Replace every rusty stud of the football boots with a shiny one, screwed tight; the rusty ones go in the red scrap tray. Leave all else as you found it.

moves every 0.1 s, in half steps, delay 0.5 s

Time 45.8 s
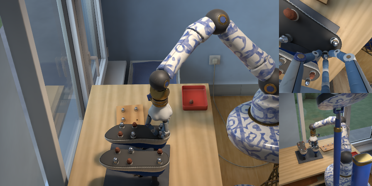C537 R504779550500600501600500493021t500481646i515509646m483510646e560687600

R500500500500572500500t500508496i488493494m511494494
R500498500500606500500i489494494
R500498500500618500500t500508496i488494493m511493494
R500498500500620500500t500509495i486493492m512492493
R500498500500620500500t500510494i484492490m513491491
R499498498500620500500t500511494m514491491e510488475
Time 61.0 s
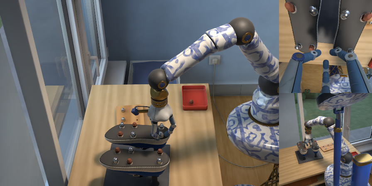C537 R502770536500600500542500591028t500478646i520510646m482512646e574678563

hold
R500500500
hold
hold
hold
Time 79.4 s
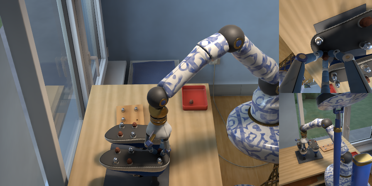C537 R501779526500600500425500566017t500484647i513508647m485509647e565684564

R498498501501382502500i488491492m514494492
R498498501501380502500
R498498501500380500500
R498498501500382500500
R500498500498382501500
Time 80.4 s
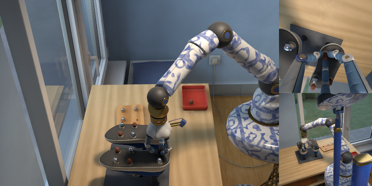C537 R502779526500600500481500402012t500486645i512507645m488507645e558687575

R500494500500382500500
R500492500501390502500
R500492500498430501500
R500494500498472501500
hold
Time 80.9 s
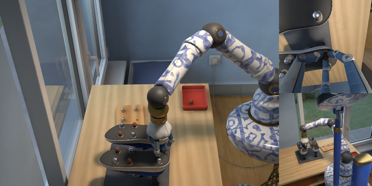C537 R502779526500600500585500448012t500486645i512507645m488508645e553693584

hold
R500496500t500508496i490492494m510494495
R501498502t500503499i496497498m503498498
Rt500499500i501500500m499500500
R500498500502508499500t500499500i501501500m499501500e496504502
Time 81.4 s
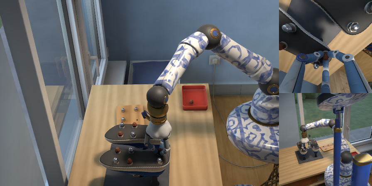C537 R501779526500600500600500510012t500486645i512507645m488508645e551695587

R500498500502546499500t500498500i502501500m499501500
R500496500500586500500t500498500i502501500m499501500
R502494499500606500500t500496500i503502500m497502500
R500494500499608498500i503502499m497501499
R500496500499610498500
R500498500500610500500t500498500i502501500m498500500
R501498502502608499500t500498500i502501501m498501501
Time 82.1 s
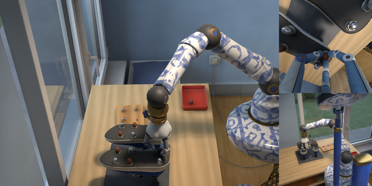C537 R501779526500600500599500487018t500484646i515509646m485510646e552694585

R500500500499610498500t500497500
R500500500499608498500t500498501
R500500500500610500500i501500501m499500501e511492482
R500500500500608500500
R500502500499608498500
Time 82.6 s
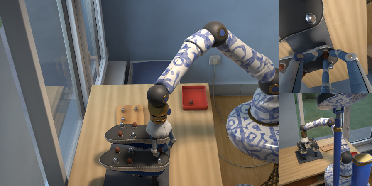C537 R501778526500600500550500414025t500480646i518511645m482511645e556689580

R500504500501610497500
R500506500502610499500t500503500i497498500m503499500
R500504500500610500500t500505500i495497500m505497500
R502502499500602500500t500505500i495498500
R500502500500564500500t500505500i495498500m505497500
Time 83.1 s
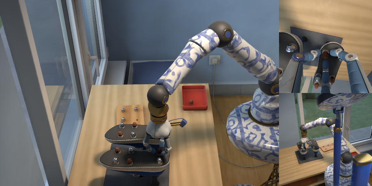C537 R501778526500600500454500411029t500477647i520511647m480511647e560686575

R500500500500524500500t500502499i497498499m503498499
Rt500507497i491495496m509495496
R500498500500500500500t500511495i486492492m514492492
R500498500500492500500t500512494i485492491m514492491
R500498500500452500500
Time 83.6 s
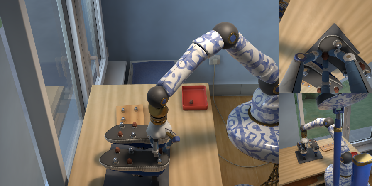C537 R501779526500600500400500491021t500481647i516509647m484509647e563685568

R501498502500408500500i486492491m514492491
R501498502501388502500t500512494i486490491m516492491
R501498502499384503500
R500498500500384500500
R500500500500384500500e480514529
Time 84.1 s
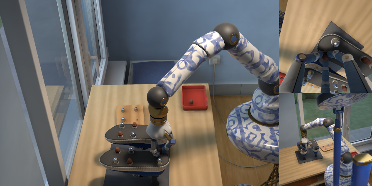C537 R501779526500600500400500495012t500485646i512507646m488507646e563685568

R500500500500382500500
R501498502500384500500
R500500500500384500500
R498500501500384500500
R499498503498382501500
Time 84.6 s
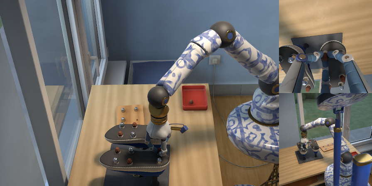C537 R502779526500600500443500418012t500485646i512507646m488507646e560686573

R500498500499384503500
R500498500501384502500e481520526
R500498500500384500500
R501498502500384500500
R501498502498392501500
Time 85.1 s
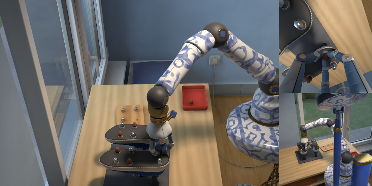C537 R501779526500600500556500417012t500485646i512507646m488507645e555691581

R500498500498432501500
R500498500500476500500
hold
hold
R501486502
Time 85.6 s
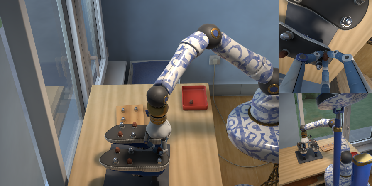C537 R501778526500600500600500499012t500485646i512507646m488507645e551695587

R503472507500504500500
R511462528500520500500
R521460550500538500500
R533470580500546500500
R542486600500548500500
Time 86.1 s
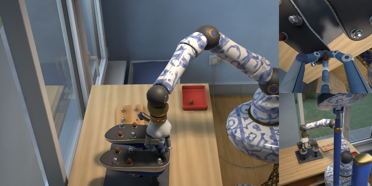C537 R502778526500600500596500529012t500485646i512507646m488507645e550697588

R545496611499548498500e576452559
R547500615501548497500e582456552
R547502615501548497500
R548504612502548499500
R548510612502548499500
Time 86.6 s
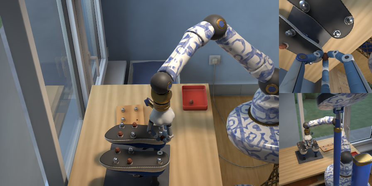C537 R507770539499600500600501502012t500485646i512507646m488507645e563684598

R546520613499548498500
R545526611499548498500
R545528611501548497500i485489490
R545528609502548499500
R545530609502548499500
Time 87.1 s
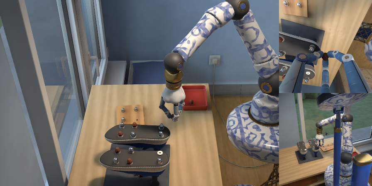C537 R519770566499600500593501463012t500485646i512507646m488507645e581675606

R547530610502548499500
R546530609502548499500
R547530610502548499500
R545530609502548499500
R542528600502548499500
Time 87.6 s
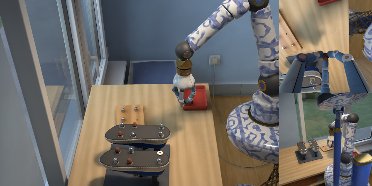C537 R532778599499600499564500423012t500485646i512507646m488507645e600669607

R538526590502548499500
R529526571502548499500
R519526551501544497500
R511518528502530499500
R504510514502512499500
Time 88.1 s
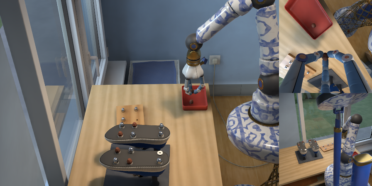C537 R545786628500600499524499403012t500485646i512507646m488507645e604670614

R502504504
R500502500500500500500
hold
hold
R500522500
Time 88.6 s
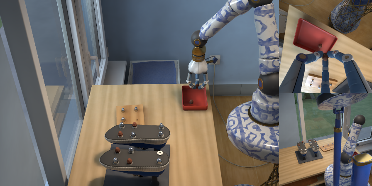C537 R551792642500600499489499401012t500485646i512507646m488507645e604673619

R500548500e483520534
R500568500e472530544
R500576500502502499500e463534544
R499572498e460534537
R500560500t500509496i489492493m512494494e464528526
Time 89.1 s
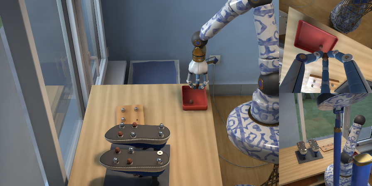C537 R551793642500600500487500401012t500485646i512507646m488507645e603673620

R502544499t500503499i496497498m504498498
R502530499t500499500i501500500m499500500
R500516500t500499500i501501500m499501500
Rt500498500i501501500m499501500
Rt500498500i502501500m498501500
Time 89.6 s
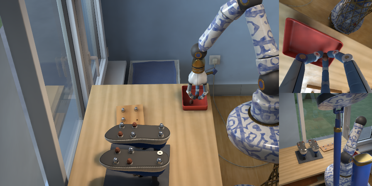C537 R551809642501600500487500401012t500485646i512507646m488507645e596681630

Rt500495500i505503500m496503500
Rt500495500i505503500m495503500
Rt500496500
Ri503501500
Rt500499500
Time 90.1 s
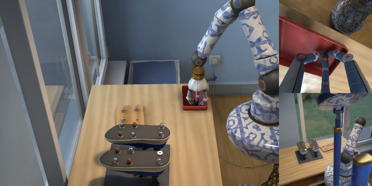C537 R551817642500600500487500401017t500483646i514508646m486508646e591684633

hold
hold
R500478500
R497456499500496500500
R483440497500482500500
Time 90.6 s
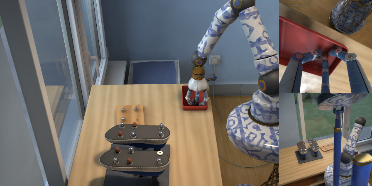C537 R551817642500600500487500401028t500477646i519511646m481511646e591684632

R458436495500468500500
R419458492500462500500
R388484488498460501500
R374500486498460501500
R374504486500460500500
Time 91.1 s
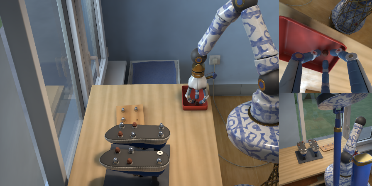C537 R551812642500600500488500401029t500477646i520511646m481511646e594682631

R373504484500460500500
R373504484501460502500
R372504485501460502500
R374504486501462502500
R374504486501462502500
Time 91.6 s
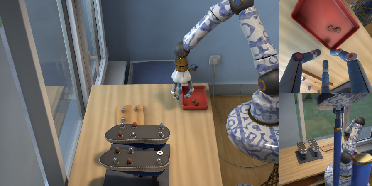C537 R528803640500600500521500402029t500477646i520511646m481511646e588686633

R375504488502460504500
R384506488502458504500
R397506488502460504500
R419508492502460504500
R440510495503462501500
